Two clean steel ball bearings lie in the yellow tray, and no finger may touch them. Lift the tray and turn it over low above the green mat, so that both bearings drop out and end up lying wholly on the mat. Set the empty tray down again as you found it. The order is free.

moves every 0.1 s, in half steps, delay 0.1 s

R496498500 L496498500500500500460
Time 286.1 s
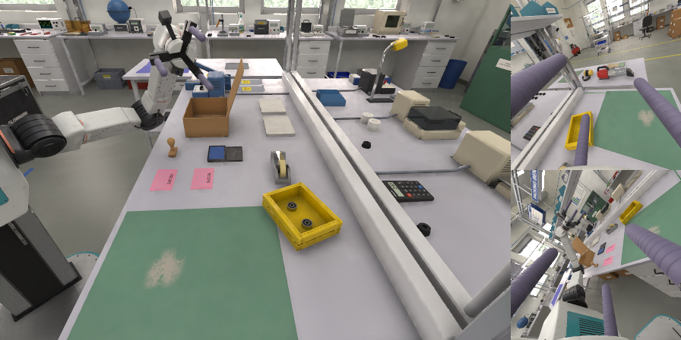C536 R351564319581507558557512419116e211589250 L463541403544507411411509456116e385611499

L510514498502500502460
L534540493506500504460
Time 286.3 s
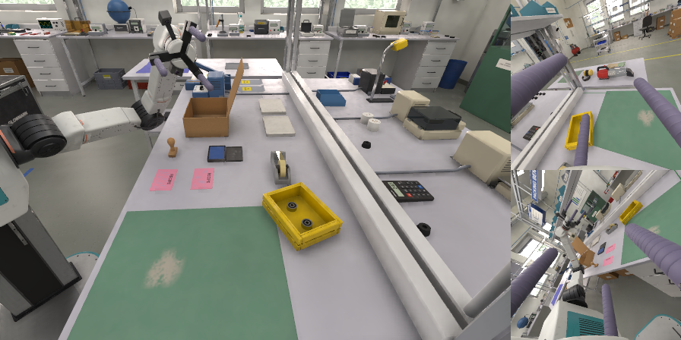C536 R351564319581507558557512419116e211589250 L463541403544507411411509456115e385611499

L552562487510498506460
L560572485512498508460
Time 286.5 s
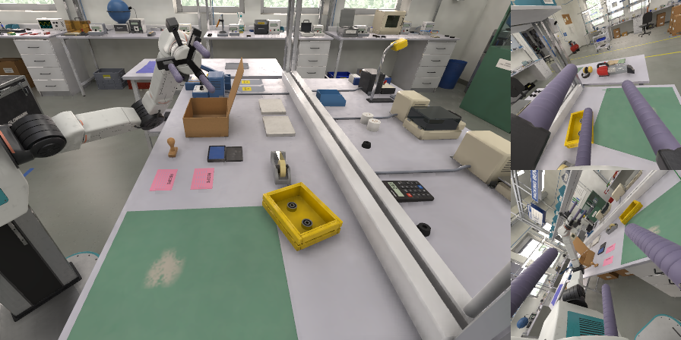C536 R351564319581507558557512419116e211589250 L468547402544511411410509456068e385611499

L560574487514498508473
L560576485514498508500
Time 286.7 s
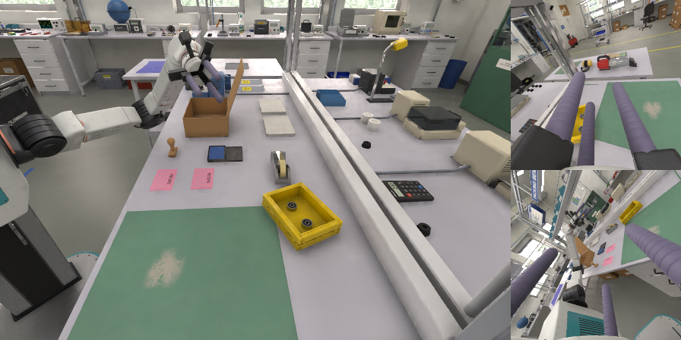C536 R351564319581507558557512419116e211589250 L475555400544517412410508456040e386610499

L560578485514498510500
L558576485514498510500
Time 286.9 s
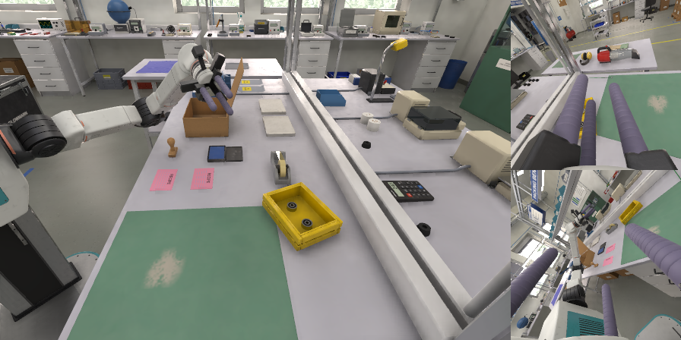C536 R351564319581507558557512419116e211589250 L482564399544523413410507456040e387608498

L558578483516498510500
L556578481516498510500
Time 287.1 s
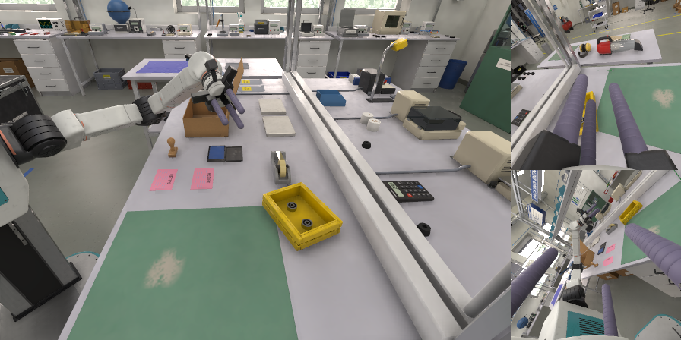C536 R351564319581507558557512419116e211589250 L489573397543530415410506456040e389605497

L556578481516498510500
L554578481516498510500
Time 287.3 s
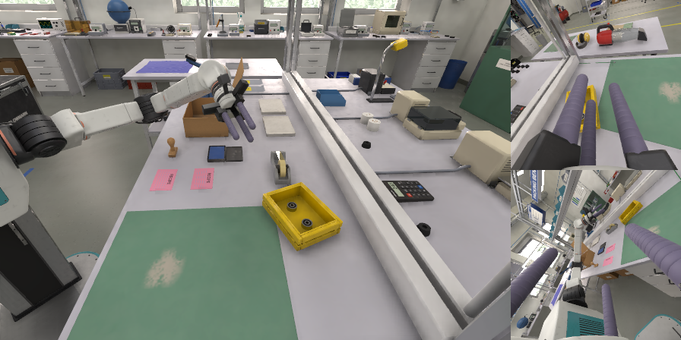C536 R351564319581507558557512419116e211589250 L496582395542536417410505456040e392602495

L552580481518498512500
L552580479520496512500
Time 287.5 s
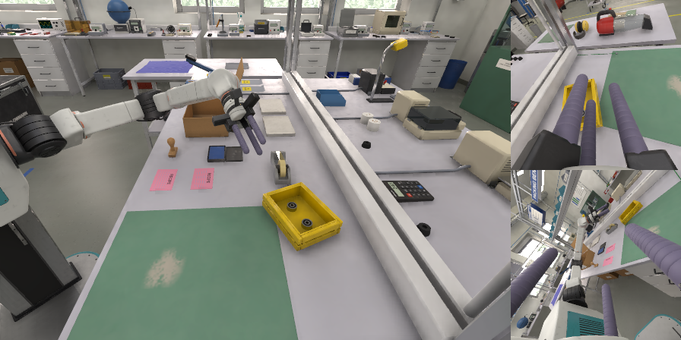C536 R351564319581507558557512419116e211589250 L502592393541544420410504457040e395598492

L549580477520496512500
L545582475522498511500
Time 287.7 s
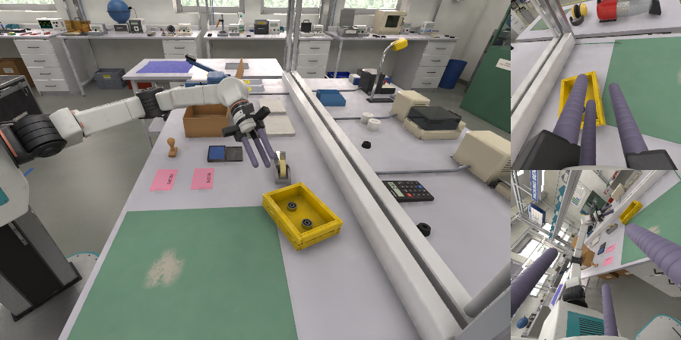C536 R351564319581507558557512419116e211589250 L508601390539552424410503456040e399593488

L541580473522498513500
L535578473524496515500
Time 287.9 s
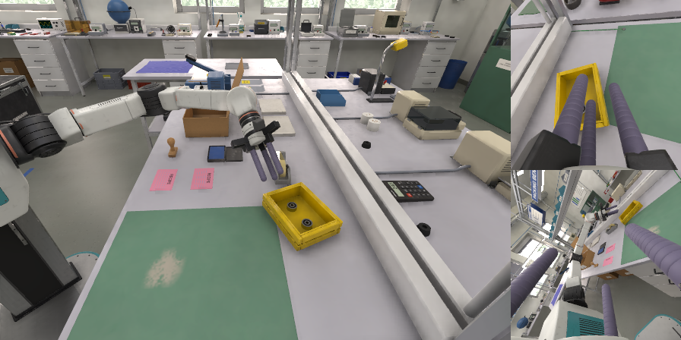C536 R351564319581507558557512419116e211589250 L513611388537560429410502456040e403588482

L527570473524496513500
L517558476520496512500
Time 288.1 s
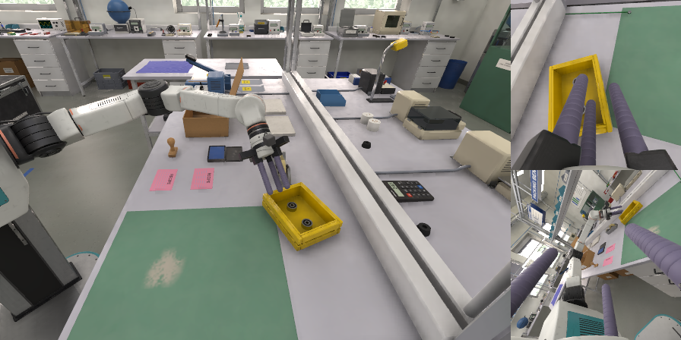C536 R351564319581507558557512419116e211589250 L518619385533568435411501455040e408584474

L508536484514498508500
L502512494
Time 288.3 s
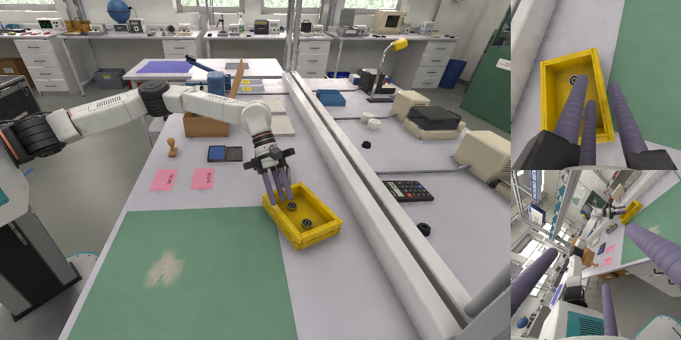C536 R351564318581507558557512419116e211589250 L519626382531574440411500454040e412582468

hold
hold
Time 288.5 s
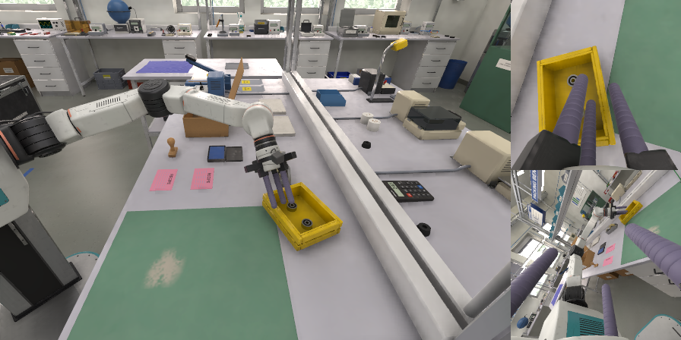C536 R351564318581507558557512419116e211589250 L520627382530575441411500454040e413581465

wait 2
L496496500
L494494500
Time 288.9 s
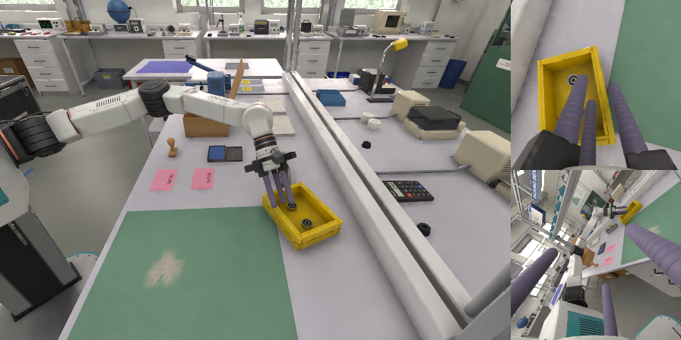C536 R351564319581507558557512419116e211589250 L520626382531575441411500454040e413581465

hold
hold
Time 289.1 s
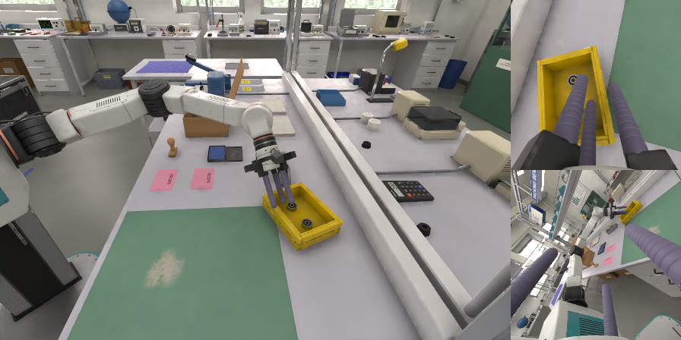C536 R351564319581507558557512419116e211589250 L520626382531575441411500454040e413581466

L498500498
L502518494
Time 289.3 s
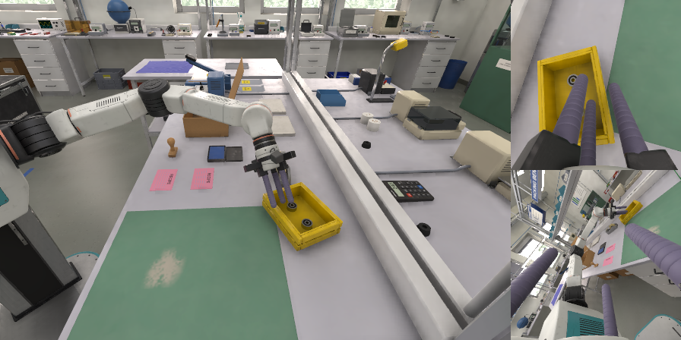C536 R351564319581507558557512419116e211589250 L519626382531575441411500454040e413581466

L504538492502498502500
L504546494
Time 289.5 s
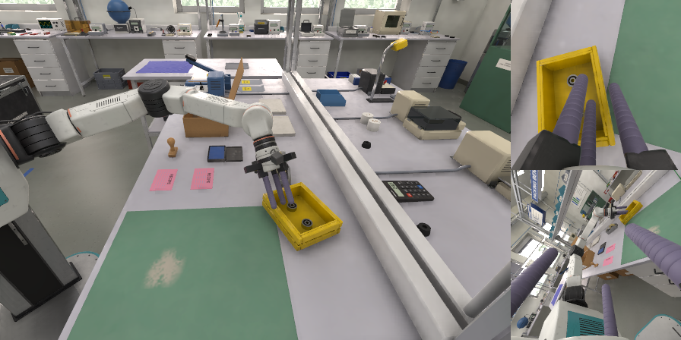C536 R351564319581507558557512419116e211589250 L520628381531575441411500454040e413581465

L500540496
L498530498
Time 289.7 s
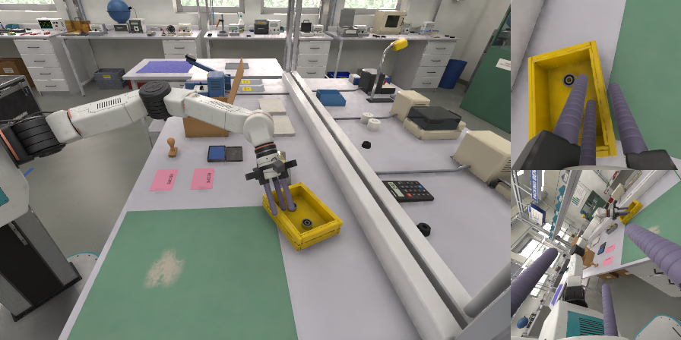C536 R351564318581507558557512419116e211589250 L520634380530576442411500453040e414582463

L498520500
L498508500
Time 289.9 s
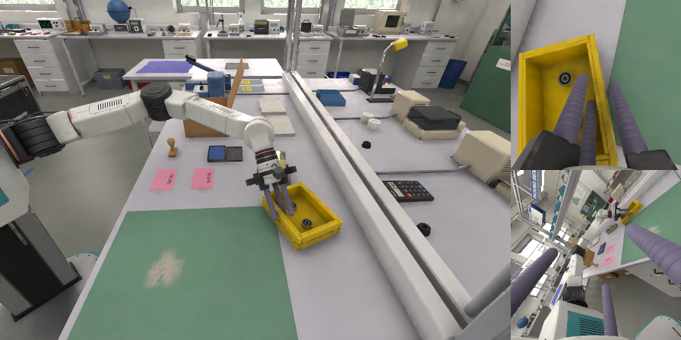C536 R351564319581507558557512419116e211589250 L521638380530576442412500453040e414584463

hold
hold
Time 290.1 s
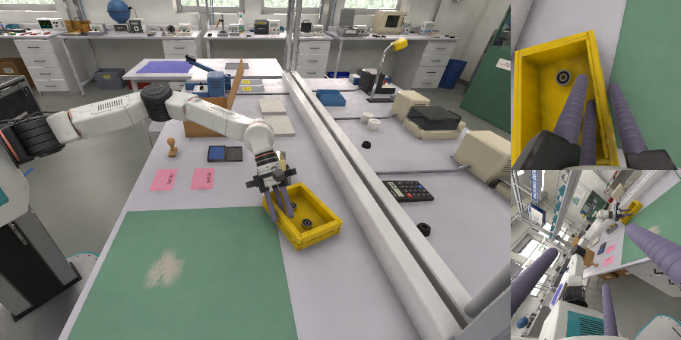C536 R351564319581507558557512419116e211589250 L521639380530576442412500453040e414584463

L496496500500500500460
hold
L498496500
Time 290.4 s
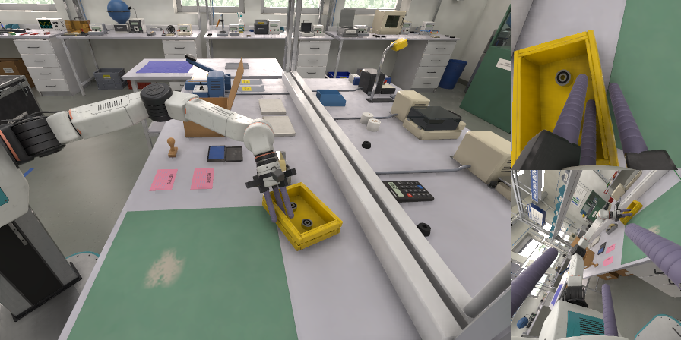C536 R351564319581507558557512419116e211589250 L521639380530576442412500453040e414584464

hold
hold
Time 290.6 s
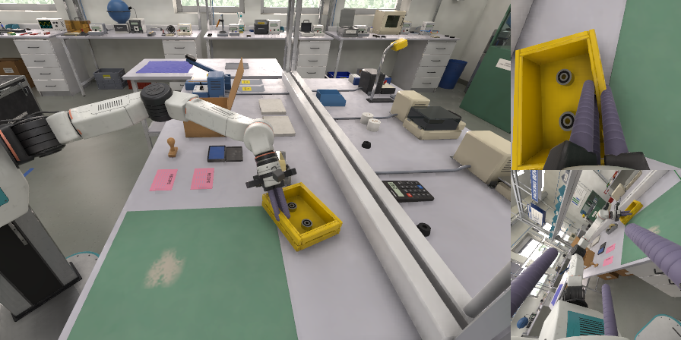C536 R351564319581507558557512419116e211589250 L521639380530576442412499453013e414584463

L498496500500500498500
hold
hold
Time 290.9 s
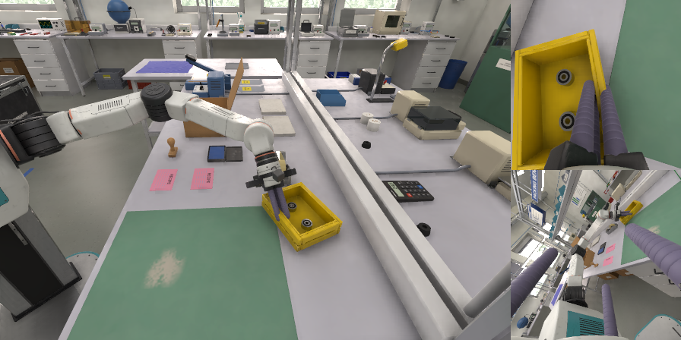C536 R351564319581507558557512419116e211589250 L521639380530575442412500453012e414584464

L496478500
L496458500
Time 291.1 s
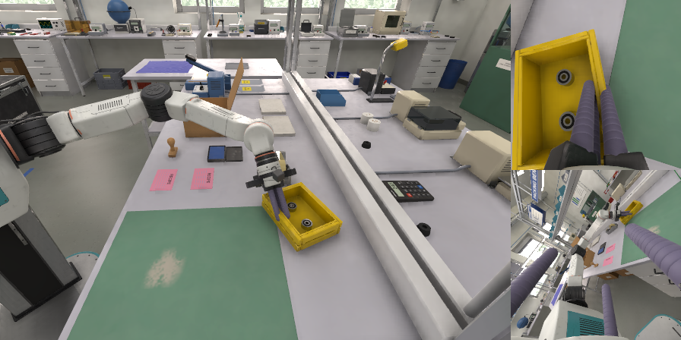C536 R351564319581507558557512419116e211589250 L521639380530575442412500453012e414584464

L498442500
L498440500
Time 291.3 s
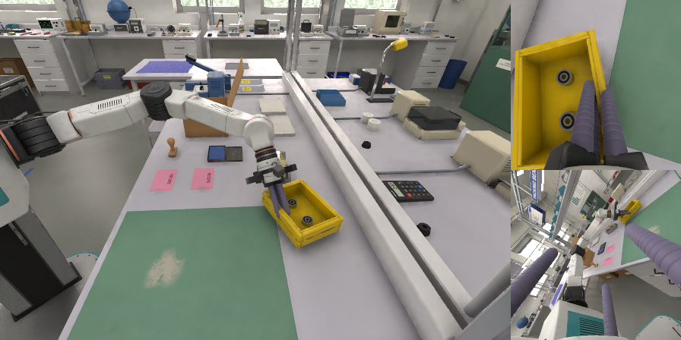C536 R351564319581507558557512419116e211589250 L521634380530575442412499453012e414583464

L496460500
hold
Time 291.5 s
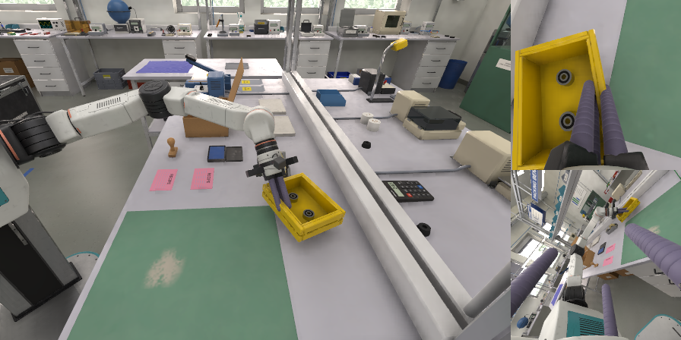C536 R351564319581507558557512419116e211589250 L521628380530575442412500453012e414581463

hold
hold
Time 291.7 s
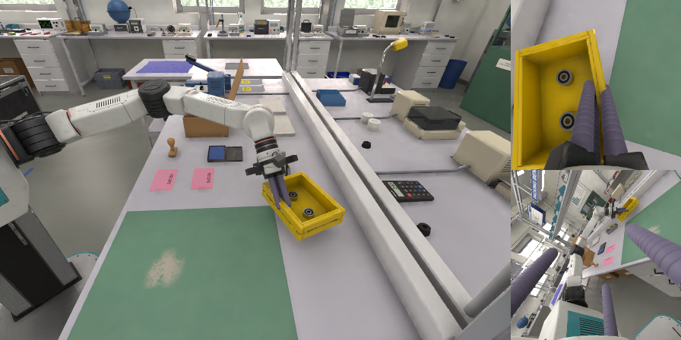C536 R351564319581507558557512419116e211589250 L521628380530575442412500453012e414581463

L478482501510508504500
L456468501518516510500
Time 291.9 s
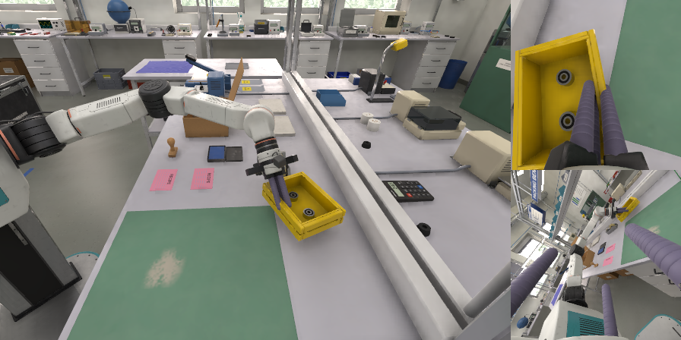C536 R351564319581507558557512419116e211589250 L520628380529576442411499454012e414581463

L444460499524520513500
L442460501526522513500
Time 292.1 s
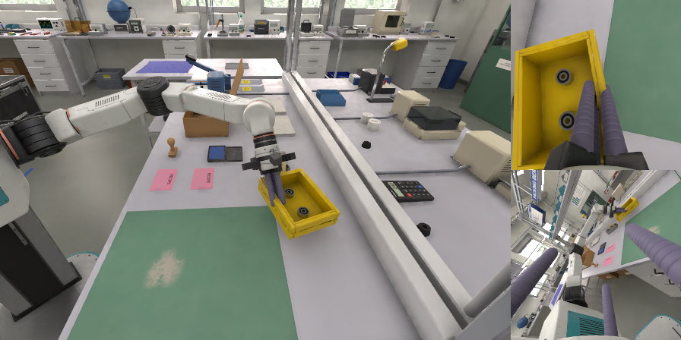C536 R351564319581507558557512419116e211589250 L515624380522582447408498460012e414578462

L440462501528524513500
L440464503528524513500
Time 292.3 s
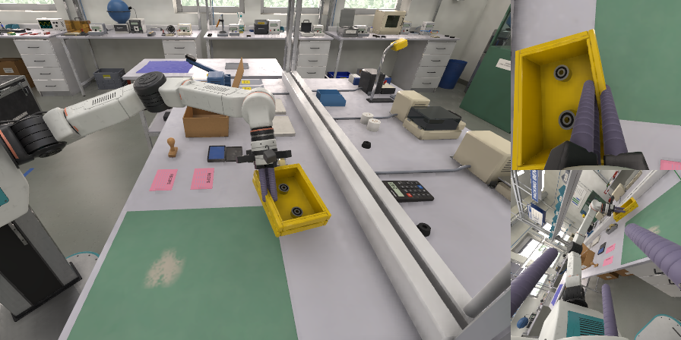C536 R351564319581507558557512419116e211589250 L509621380513588454405497468012e414573458

L440462503528524511500
L442460501528524509500
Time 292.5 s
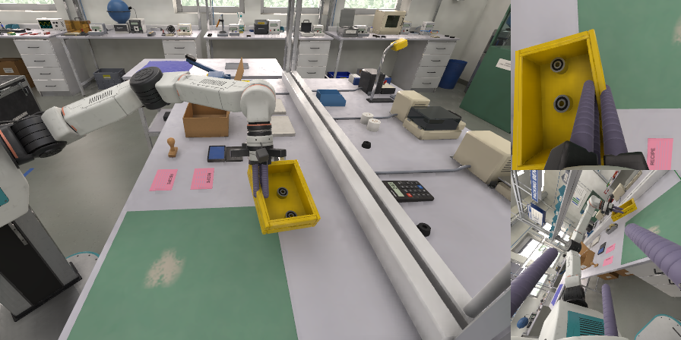C536 R351564319581507558557512419116e211589250 L502617381504593462403494476012e414569454

L444466501530524509500
L444474499530524507500
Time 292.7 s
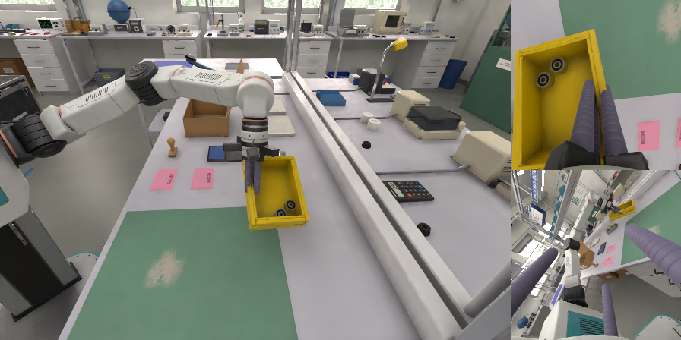C536 R351564319581507558557512419116e211589250 L497614381497596472402493484012e414564450

L448478499530522503500
L450480499532522501500
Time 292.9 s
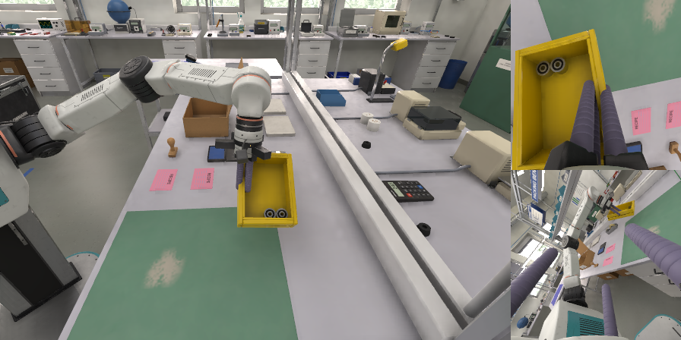C536 R351564318581507558557512419116e211589250 L491612381493598484401491492012e413560445

L454484497532524499500
L456488493530524495500
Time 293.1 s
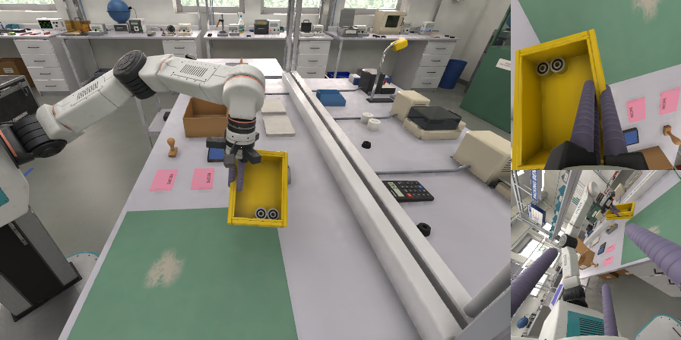C536 R351564319581507558557512419116e211589250 L486610380491600496400491499012e412555441

L460490493528524491500
L462492493528524489500
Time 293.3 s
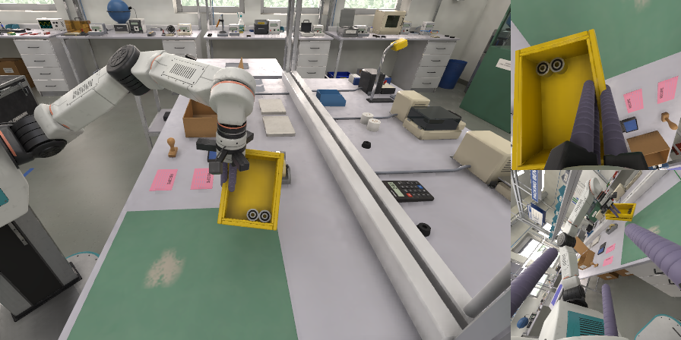C536 R351564318581507558557512419116e211589250 L481609379493599508401493507012e410551438

R498498502 L464494493528524489500
L466496489526524487500
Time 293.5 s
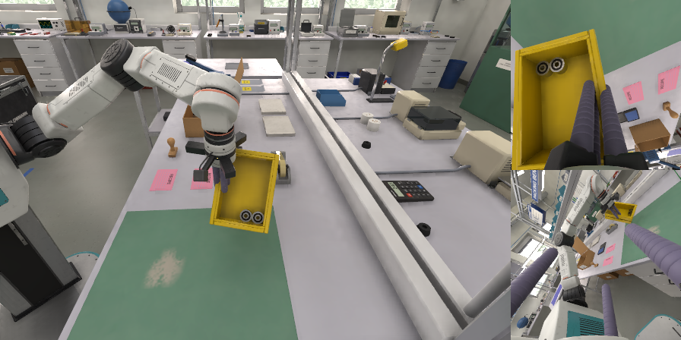C536 R351564319581507558557512419116e211589250 L478609379498598520401495516012e408548436

L470502487526524485500
L470504487526524485500
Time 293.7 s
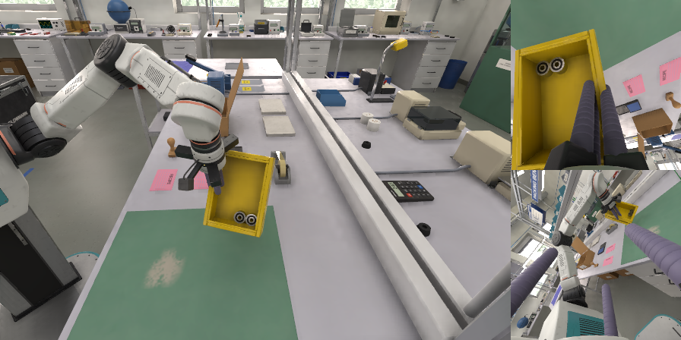C536 R351564318581507558557512419116e211589250 L474609377505596529403498525012e406544434

L472508485526524485500
L474512483526524487500
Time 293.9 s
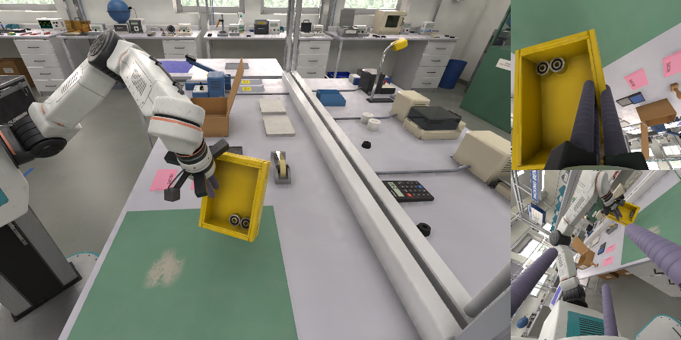C536 R351564318581507558557512419116e211589250 L471610376513592538406500533012e405542431

L474516481526522487500
L478518481526522485500
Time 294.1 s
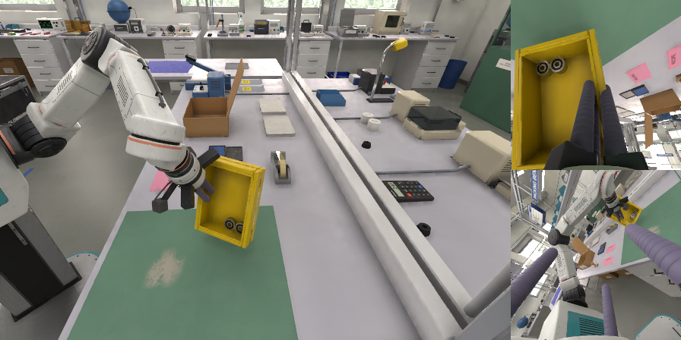C536 R351564318581507558557512419116e211589250 L468612373521586546409500542012e403539427

L480520480526522483500
L480522482526522483500
